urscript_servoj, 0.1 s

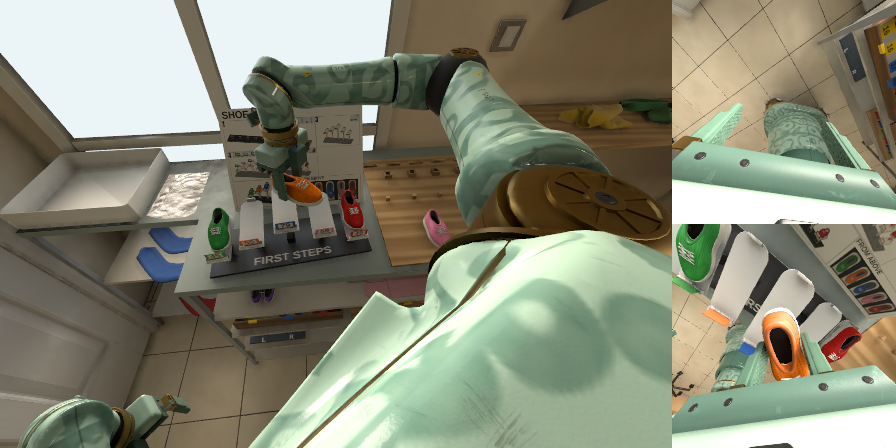R joints 96 60 -93 104 -124 106 -1, 461 -322 1036, -1 0 -100, 19 -98 0, 46. L joints 7 -3 -11 99 43 -127 56, 376 166 768, 0 0 -100, 0 -100 0, 110. Torso joints 376. Base. Head -50 49. Camera 103 -59 1410, 42 -50 -76, -76 -65 0
servoj([1.6743, 1.0507, -1.6240, 1.8084, -2.1626, 1.8586, -0.0252]) # right
rq_move(148) # right
servoj([0.1286, -0.0484, -0.1936, 1.7307, 0.7461, -2.2183, 0.9748]) # left
rq_move(0) # left
set_torso([0.376])
set_base([0.000, 0.000, 0.0000])
set_head([-0.8660, 0.8575])

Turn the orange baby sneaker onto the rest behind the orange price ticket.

servoj([1.6531, 0.9216, -1.5769, 1.6775, -2.1818, 1.8947, 0.2653]) # right
rq_move(171) # right
servoj([0.1279, -0.0485, -0.1933, 1.7318, 0.7467, -2.2187, 0.9747]) # left
